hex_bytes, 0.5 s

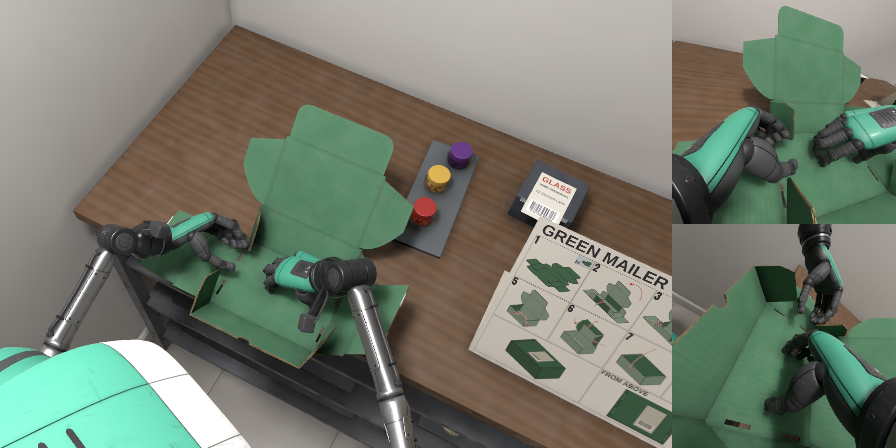R -28 1107 504, -1 100 0, -85 -1 53, 78, tips 15 -1 124, 21 91 125, 4 94 125, -13 94 121, -28 95 107. L -138 1070 578, 72 63 -28, -37 1 -93, 36, tips 15 -21 124, 21 -71 125, 4 -73 125, -13 -73 122, -28 -75 109. Base. Camera 1124, 4 85 52, 100 -5 0

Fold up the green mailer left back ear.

8008008008008008003398008008008008008008008008008008008008008008007736045358036D973B9E8800800800800800800800800800800800800800800800800800800
